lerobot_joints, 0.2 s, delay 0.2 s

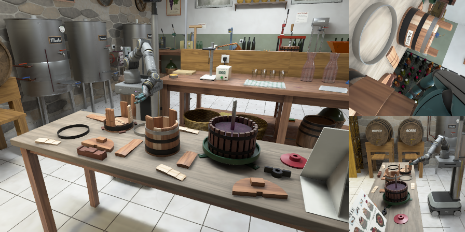R joints -61 51 -16 84 -93 40 59, 556 332 138, 68 -59 -45, 65 76 0, 32, tips 12 8 105, 12 67 105, 5 38 53. Torso joints 538. Base. Camera 1584 1014 514, -86 -36 -36, -39 92 0
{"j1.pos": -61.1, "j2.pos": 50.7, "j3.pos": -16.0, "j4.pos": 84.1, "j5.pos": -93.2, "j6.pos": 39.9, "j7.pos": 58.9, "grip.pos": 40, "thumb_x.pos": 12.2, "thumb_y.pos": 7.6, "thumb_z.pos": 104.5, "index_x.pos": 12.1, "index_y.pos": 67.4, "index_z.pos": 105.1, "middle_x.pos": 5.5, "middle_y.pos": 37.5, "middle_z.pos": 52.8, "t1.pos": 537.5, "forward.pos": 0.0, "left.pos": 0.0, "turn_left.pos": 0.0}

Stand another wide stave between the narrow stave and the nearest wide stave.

{"j1.pos": -60.8, "j2.pos": 51.7, "j3.pos": -16.8, "j4.pos": 83.8, "j5.pos": -94.8, "j6.pos": 39.7, "j7.pos": 59.7, "grip.pos": 21, "thumb_x.pos": 13.7, "thumb_y.pos": 24.8, "thumb_z.pos": 102.8, "index_x.pos": 13.9, "index_y.pos": 50.7, "index_z.pos": 102.3, "middle_x.pos": 5.5, "middle_y.pos": 37.5, "middle_z.pos": 52.7, "t1.pos": 537.5, "forward.pos": 0.0, "left.pos": -0.1, "turn_left.pos": 0.0}
